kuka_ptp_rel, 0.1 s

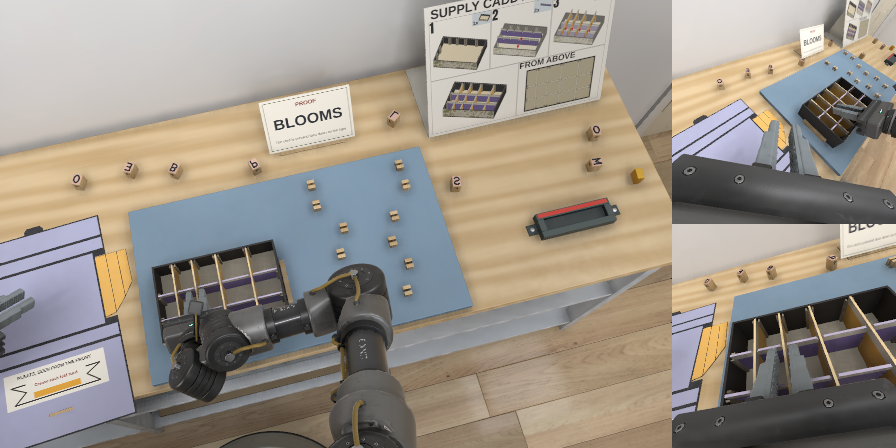R joints 48 19 -89 114 -38 -101 -50, 489 -73 885, 82 -7 -57, -9 -100 0, 14. L joints 98 58 -123 123 -9 -11 -95, 529 188 1037, 47 -67 -57, -82 -57 0, 14. Torso joints 800. Base. Camera 96 -232 2072, 35 -12 -93, -32 -95 -1

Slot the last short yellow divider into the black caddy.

R: PTP_REL {A1 -1.92, A2 0.72, A3 5.08, A4 3.45, A5 1.50, A6 -0.21, A7 -7.48}
L: PTP_REL {A1 -0.02, A2 -0.01, A3 0.00, A4 -0.07, A5 0.01, A6 0.07, A7 0.00}
